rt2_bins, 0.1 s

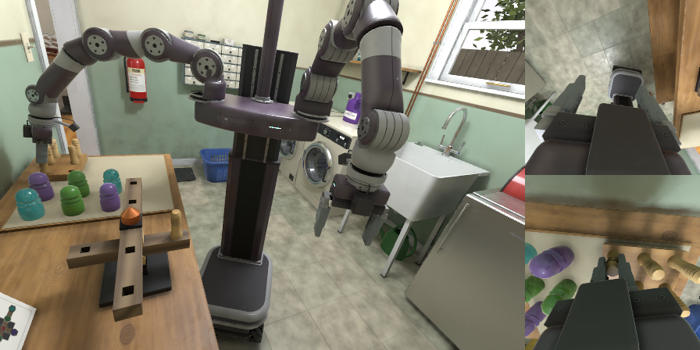R 215 -730 897, 15 -14 -98, -71 -71 0, 22. L 515 250 1039, 0 0 -100, 0 -100 0, 94. Base. Camera 932 73 1351, -89 -2 -45, -10 98 15

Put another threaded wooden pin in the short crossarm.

0 128 128 140 128 128 128 253 128 128 128 128 128 128 0 128 128 128
